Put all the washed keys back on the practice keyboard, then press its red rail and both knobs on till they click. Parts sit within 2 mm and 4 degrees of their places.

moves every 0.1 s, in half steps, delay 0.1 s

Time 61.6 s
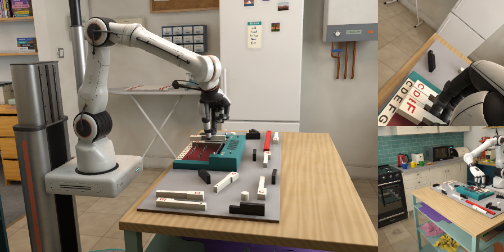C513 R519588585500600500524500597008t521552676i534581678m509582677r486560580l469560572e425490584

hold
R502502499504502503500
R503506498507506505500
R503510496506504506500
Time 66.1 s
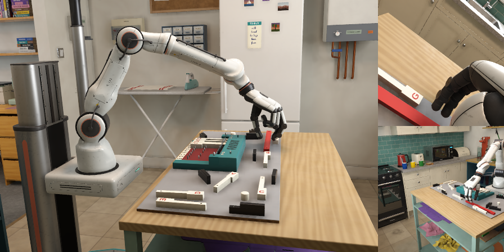C513 R578595603500600500597500476034t521539676i534594678m509594678r486557594l470555584e448498595

hold
hold
R498498497
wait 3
R497512499
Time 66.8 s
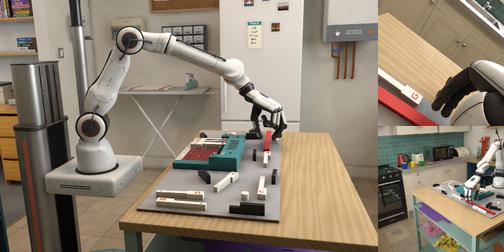C513 R578595602500600500597500476034t521539676i534594678m509594678r486557594l470555584e448498595

R498528501502500499500
R498532501
R497524499t500502500i500497500m500497500
R497514499t500507500i500492500m500491500
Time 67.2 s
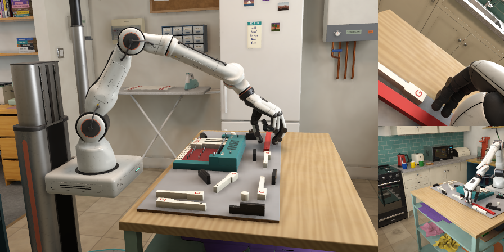C513 R578601603500600500597500476034t521539676i534594678m509594678r486557594l470555584e450499595

Rt500501500i500499500m500499500
R499500498500500500500t500509498i499496499m500496498r500501498l500501498
Rt500503500i500496500m500496500r500501500l500500501
Ri500496500m500495500r500500501l500500501
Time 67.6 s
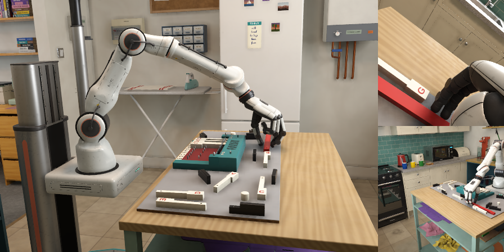C513 R578603603500600501597500476022t522545676i533589678m509589677r486557593l470556583e450500595

Rt500495501i501496500m500502501
Rt500505499i500498499m500498499r500500499l500500499
R496498500t501514496i499494498m500494497r500500496l501501497
R488496502500506500500t502523493i498490496m499488495l501501496
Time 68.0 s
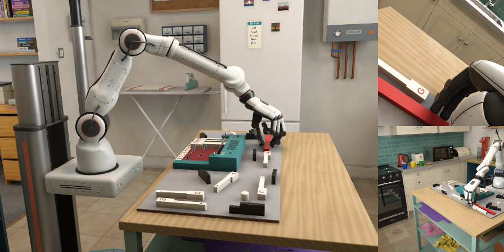C513 R578603603500600501597500476020t522545676i534586678m509587678r486557593l469555584e450500595

R480494505500510500500i498489496r500500496l501501496
R474492507500512500500t502522493i498488496m499489495r500500496l501501496
R472496507500514500500m500489496r500500496
R474498507500514500500r500501496l500501497
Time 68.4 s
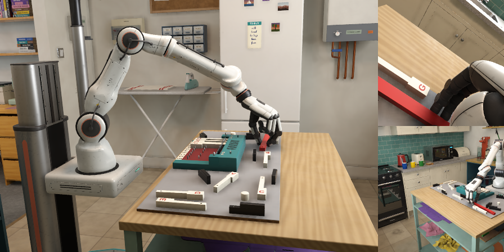C513 R574602604500600501595500468016t521548676i533585677m509585677r486557588l470557579e446498596

R477500508500512500500r500501496l500501497
R486498503
R493498499t502517495i499492498m499492497r500500498l500500498
Rt500506498i500497499m500497499r500500501l500500501
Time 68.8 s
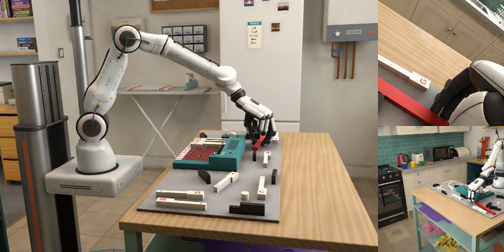C513 R570602605501600501592500462016t521547676i533585677m509585677r486558584l470558576e445497597

Rt500499500i500501500m500501500r500500502
Rt500499500i500501500m500501500
Rt500499500i500502500m500502500
Rt500498500i500502500m500502500
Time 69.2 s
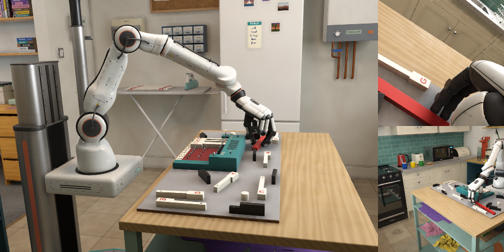C513 R570602605500600501592500462021t521545676i534587678m509587678r487558585l469558577e445497597

R499498498500502500500t500497500i500503500m500503500
Rt500498500i500502500
R497498499500500500500i500502500m500502500r500500503l500499502
Rt500499500m500502500r500499506
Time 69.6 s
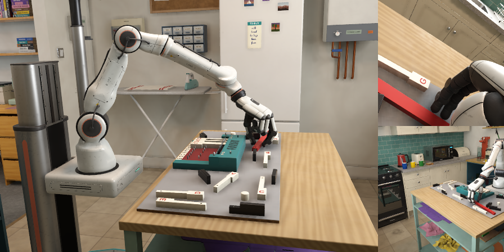C513 R570602605500600501592500461026t521543676i534590678m509590678r487558586l469558577e445497597

Ri500501500r499499506l500499502
Ri500501500r499500503l500500502
Rr499500503l500500502
Rl500500502
Rr500500502l500500502
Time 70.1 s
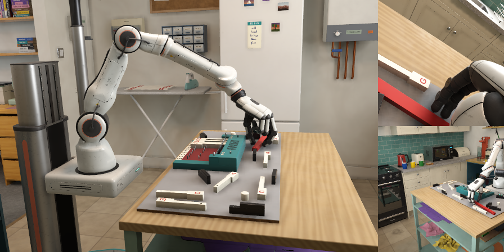C513 R570602605500600501592500461028t521542676i534591678m509592678r486557593l469557581e445497597

R497494499t500501500i500498500m500498500l501498504
R498482501t501504499m499497499l501499503
R502466503t500501500i500499500m500498500l501499502
R517452518500496500500t501505499i499498499m500497499r500500499l501500500
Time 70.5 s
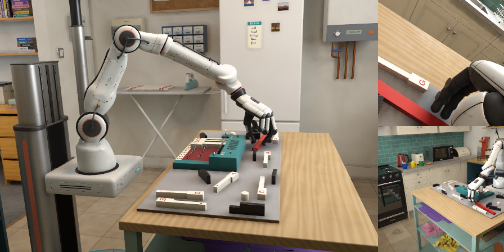C513 R571599606500600501592500461024t522544676i534590678m509589677r486557594l470556584e444497597

R538448536500492500500t501512497i499494498m500494498r500500496l501501497
R555466554500490500500t500499500i500500501m499500500r500501500l500500501
R566486564500490500500t500504499i500498500m500498499r500501498l500500499
R567500566500490500500t499492503i501503502m500504502r500500502l500499502
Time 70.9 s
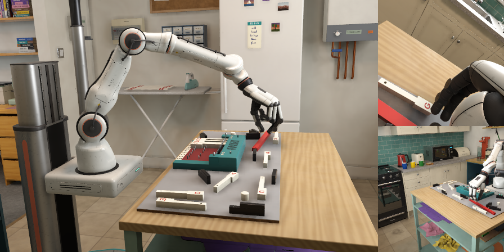C513 R582591617499600500595501468018t522548675i533588678m509587677r486558592l470556584e452501601

R560504558499490498500i500502500
R541510541501492497500
R521512521i500501500
R508508507
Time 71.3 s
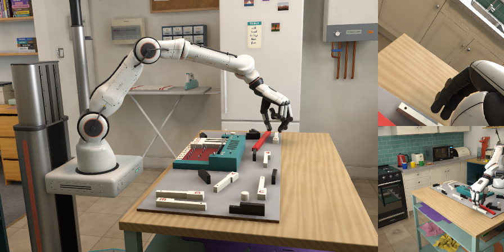C513 R592594626499600500596501473024t521544677i533589678m509589678r486557593l470555584e462509605

hold
hold
hold
hold
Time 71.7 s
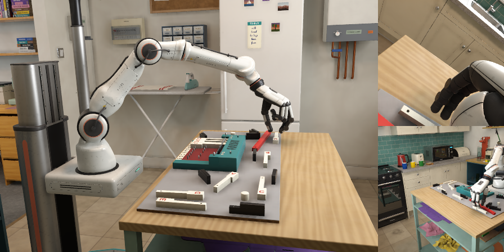C513 R593594627500600500596500473024t521543677i534590678m509589678r486557593l470555584e462509605

R499512498500498500500
R499526498
R499532498
R497524499t500505500i500497500m500497500
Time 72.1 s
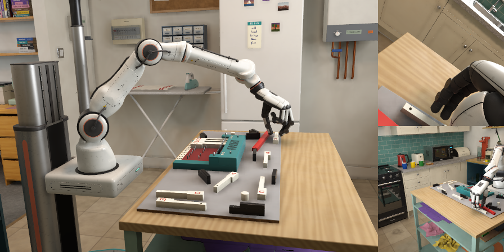C513 R593599627500600500596500474024t521543677i534590678m509589678r486557593l470555584e463510605

R497512499t500507500i500494500m500495500
R497506499m500495500
Rt500506500i500494500m500495500
Rt500506500i500494500m500495500
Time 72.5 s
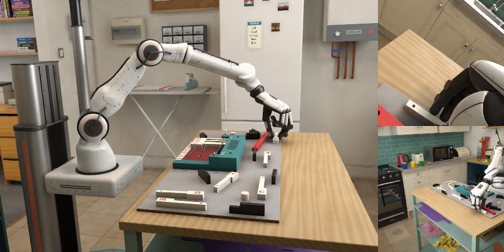C513 R593601627500600500596500474012t521550677i534583678m509584678r486557593l470555584e463510606

Rt500506500i500494500m500495500
Rt500503499i500498499m500499499
Rt500507497i499497498m500498498r500500499l501500499
Rt501511496i498495498m500496498r500500496l501501496
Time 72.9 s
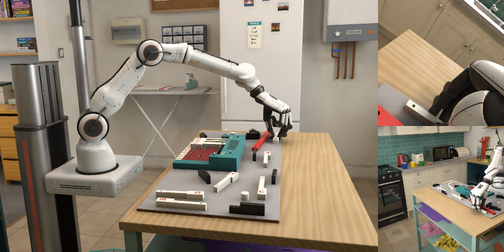C513 R593601627500600500596500474009t521551677i534582678m509582678r486557593l470555584e463510606

Rt501512496m500495498
R498494497i499494498r500500496l501501496
R496478497r500500496l501501496
R496456497502502499500r500501496
